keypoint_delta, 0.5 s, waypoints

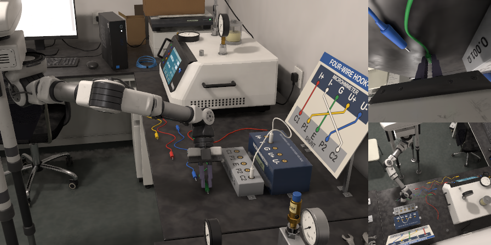R 69 788 1197, 5 83 -56, 100 0 9, 11. Camera 804, 0 42 91, 100 1 0

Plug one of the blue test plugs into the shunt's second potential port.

R476447500496502506474502499
